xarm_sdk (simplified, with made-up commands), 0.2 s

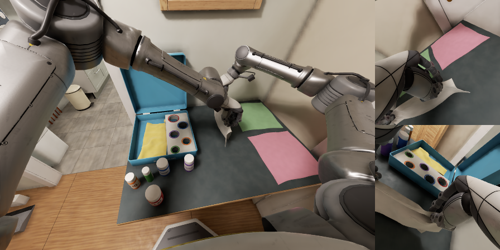R 654 -285 138, 0 0 -100, 3 100 0, 0, tips 17 40 133, 26 53 135, 8 56 137, -11 51 131. L 484 -276 137, -1 0 -100, 3 100 0, 0, tips 20 -54 129, 24 -69 133, 6 -47 133, -11 -57 131. Base. Head -12 46. Camera 135 -19 542, 68 -14 -72, -20 -98 0
right.set_servo_cartesian([654.4, -284.9, 138.4, 179.9, 0.3, 178.4])
right.set_gripper_position(0)
right.move_thumb(16.9, 39.9, 132.9)
right.move_index(26.0, 53.2, 135.0)
right.move_middle(8.0, 56.5, 136.7)
right.move_ring(-11.3, 51.3, 130.9)
left.set_servo_cartesian([484.3, -275.7, 137.5, 180.0, -0.3, 178.2])
left.set_gripper_position(0)
left.move_thumb(19.5, -53.7, 129.1)
left.move_index(24.2, -69.3, 133.4)
left.move_middle(5.8, -46.6, 132.9)
left.move_ring(-11.4, -56.7, 130.9)
base.move(0.0, 0.0, 0.0)
head.move(-11.6, 45.8)

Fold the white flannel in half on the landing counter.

right.set_servo_cartesian([654.5, -281.0, 133.2, 180.8, 0.0, 178.4])
right.move_thumb(18.9, 57.9, 125.9)
right.move_index(22.3, 42.2, 130.1)
right.move_middle(6.0, 46.7, 131.8)
left.set_servo_cartesian([483.9, -272.6, 132.6, 180.5, 0.0, 178.2])
left.move_thumb(18.4, -60.2, 126.5)
left.move_index(23.7, -65.9, 133.2)
left.move_middle(5.5, -44.5, 131.4)
